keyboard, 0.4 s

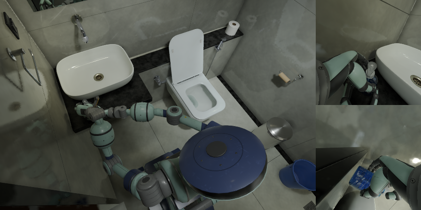R -373 1045 525, -80 13 59, -59 2 -81, 63, tips 15 9 124, 21 86 125, 4 87 125, -13 86 122. L -379 980 526, -6 75 66, 100 -1 9, 54, tips 15 -12 124, 24 -81 126, 6 -81 125, -10 -40 66. Camera 1094, 5 87 48, 100 -6 0

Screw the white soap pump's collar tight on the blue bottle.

R> x14 L> a1 r1 q25 j1
